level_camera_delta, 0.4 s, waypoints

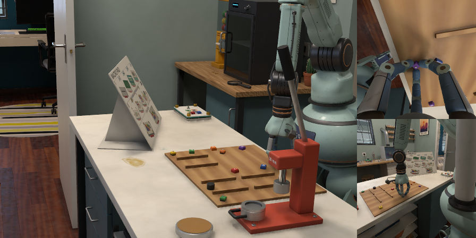R 329 560 1579, 0 100 0, -94 0 33, 15, tips 0 -16 147, 12 7 147, -14 8 146. Base. Camera 590, 1 26 96, 100 -2 0

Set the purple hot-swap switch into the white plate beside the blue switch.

R486461539500512500486t500503499i496497498m505497498
